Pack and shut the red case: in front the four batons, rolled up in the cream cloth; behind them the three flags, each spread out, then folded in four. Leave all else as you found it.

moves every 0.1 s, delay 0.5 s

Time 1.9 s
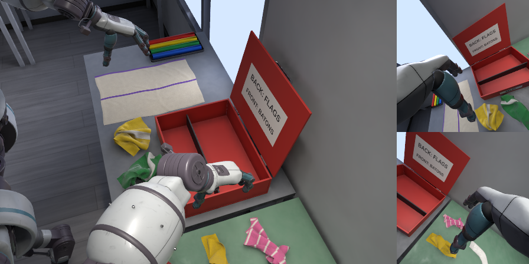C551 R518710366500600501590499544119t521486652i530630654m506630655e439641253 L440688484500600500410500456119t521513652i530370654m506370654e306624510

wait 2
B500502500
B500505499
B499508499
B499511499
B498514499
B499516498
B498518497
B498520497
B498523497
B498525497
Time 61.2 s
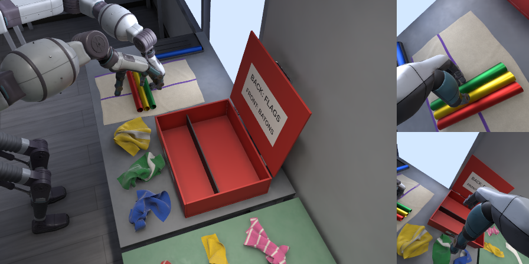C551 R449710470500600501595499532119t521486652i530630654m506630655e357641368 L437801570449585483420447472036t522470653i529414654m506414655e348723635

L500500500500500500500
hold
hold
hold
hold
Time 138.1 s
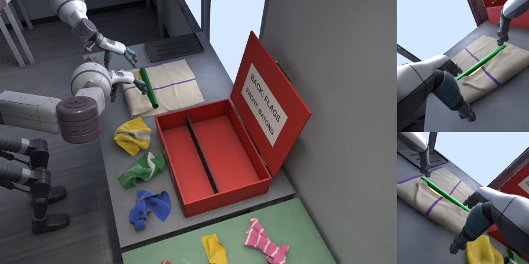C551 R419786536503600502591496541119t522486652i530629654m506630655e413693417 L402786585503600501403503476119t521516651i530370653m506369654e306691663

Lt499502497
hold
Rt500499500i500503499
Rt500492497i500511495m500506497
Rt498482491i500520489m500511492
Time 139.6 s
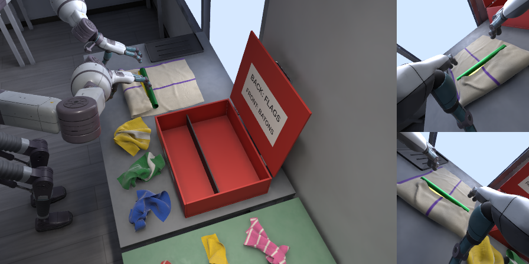C551 R419786536503600502591496541119t520456631i530659631m505659633e413693417 L402786585503600501403503476119t521544630i530340631m505340632e306691663

B536500499
B521500499
R496497499
hold
hold
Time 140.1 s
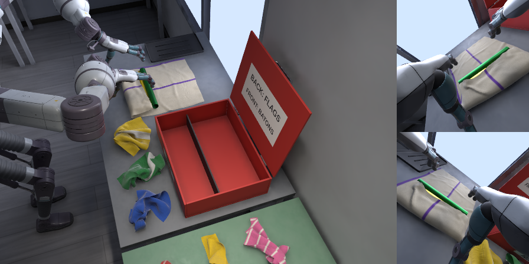C551 R428785539504600502591496541119t522455630i530660630m505660632e422693420 L411785588504600501403504476119t521544630i530340631m505340632e315691666

hold
hold
hold
hold
hold
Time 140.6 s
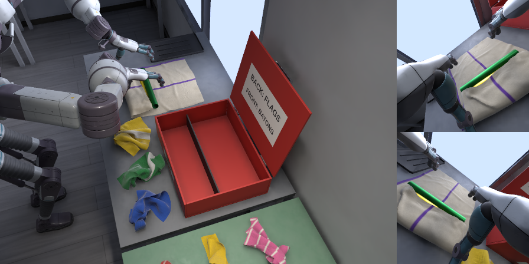C551 R432785540504600502591496541119t522455630i530660630m505660632e427693421 L415785590504600501403504476119t521544630i530340631m505340632e320691667

hold
hold
R501504501t500503502i500497503m500497503 L501504501t500497502i500503503m500503503
R500505500t500507505i500494506m500494506 L500505500t500494505i500506506m500507506
R499506500t500509510i500491509m500491509 L499506500t500491510i500509509m500510509
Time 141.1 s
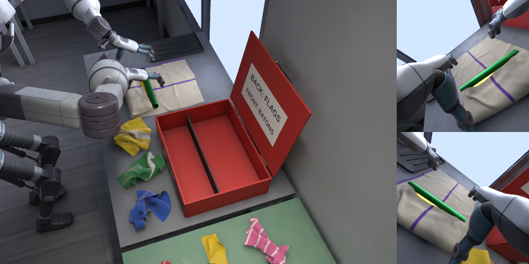C551 R433786540503600502591496541119t522455630i530660630m505660632e427693421 L416786590503600501403503476119t521544630i530340631m505340632e320691667

R500506500t500511509i500489509m500489509 L500506500t500489509i500511509m500511509
R500507500t500511509i500489509m500489509 L500507500t500488509i500511509m500510509
R500507501t500508505i500494504m500494504 L500507500t500494504i500504501m500501499
R500507501m500499501 L500507500t500506496i500501500m500501500
R500506501t500498498i500497501m500498500 L500507501t500504497i500502502m500502502
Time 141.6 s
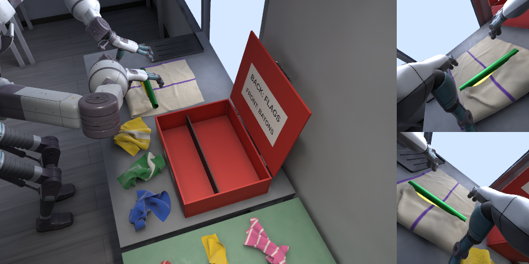C551 R433787540503600502591496541119t522461636i530654636m505654638e428694422 L416787590503600501403503476119t521539636i530346637m505346638e320692667

R500506500t500492495i500500501m500499501 L499507501t500501499i500501502
R499506500t500496497i500499501 L499507500t500497502i500503503
R499507500t499503502e501500502 L499507500t500496502
R500507500t499505503i500499501e501500502 L500506500t500495503i500501500m500501500
Rt500504502m500499500e500502502 Lt500491504i500507503m500504501
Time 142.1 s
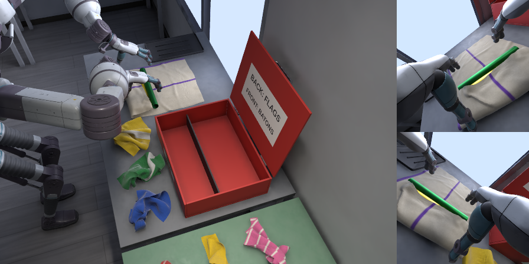C551 R433791541503600502591496541119t522472644i530644644m506645645e428696422 L416791590503600501403503476119t521534640i530355643m506354644e321694667

Rt500510503i500492503m500495501 L500502500t500499500i500499500m500501500
Rt501500500i500499500m500499500 Lt500499500i500501500
Rt500499500i500502499m500501500 Lt500502499i500497498
Lt500501500m500499500
R500505500t500497499i500503499m500503499 L500505500t500503499i500497499m500498499
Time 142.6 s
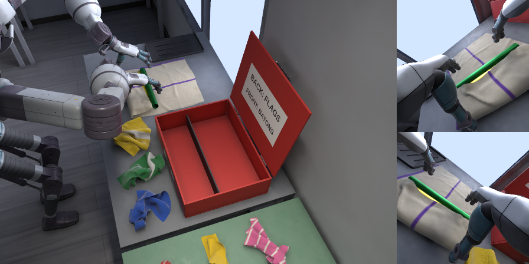C551 R433794541503600502591497541119t521472644i530643645m506644646e428698423 L416794590503600501403503476119t521526644i530359646m506358647e321696667

R499514500i500502499m500502499 L499514500i500498499
R499523500e502514505 L498522499500499499500e506510499
R499526500500500499500e502516507 L498525499
R499522500e502513504 L498522500501500499500
R500514500e501509501 L499515500
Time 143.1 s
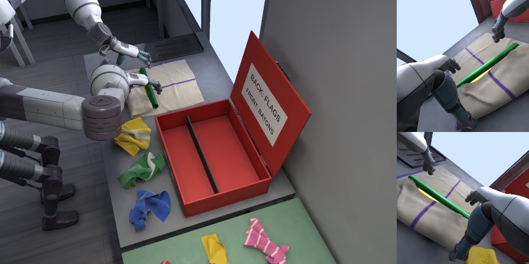C551 R433794541503600502591496541119t521473644i530643645m506643646e428698423 L416794590503600501403503476119t521527644i530357645m506357646e322696667

R499512500e501507501 L498512500
R500509500501500499500 L500509499500500499500
R500507500t500503501i500499500 L500507500t500497502
R501503500500500499500t500504501i500497501m500498500 L501504500500500499500t500496501i500502501m500501500
R501499501500500499500t500502501i500498501m500498501 L502499501t500499501i500501501m500501501
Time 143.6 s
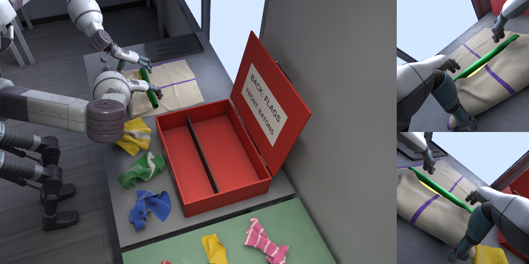C551 R433805541504600502591496541119t522472644i530644645m506645646e429705425 L415805590504600501403504476119t521528643i530356644m506356646e324701667

R501498501t500503502i500496503m500495503 L501498500t500497502i500504503m500504503
R501498500 L501497501i500504503m500504503
R502498500t500503502i500496503m500496503 L502497501t500497502i500505504m500505504
R502498500t500505503i500496503m500496503 L502498501500500499500t500495503i500505503m500505503
R502498501t500507504i500495503m500496503 L502498500t500493504i500506503m500505503
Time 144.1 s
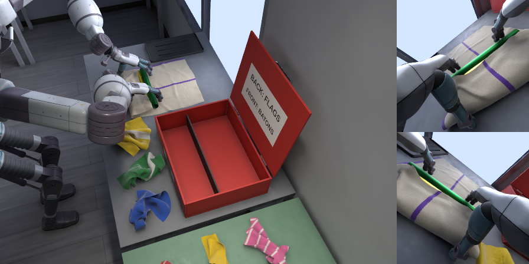C551 R433807541505600502591494541119t522475645i530642645m506643646e429707426 L416807590506600502403506476119t521525645i530357645m506356646e325704666

Rt500502501i500494503m500496503 Lt500498501i500505503m500505503
Rt500503501i500496502m500496502 L501499500t501496502
Rt500501500i500499501m500499500 Lt500497501i500502501m500501500
Rt500505502i500497501m500499500 Lt500499500m500501500
Rt500508502i500494501m500498500 Lt500499500i500502501
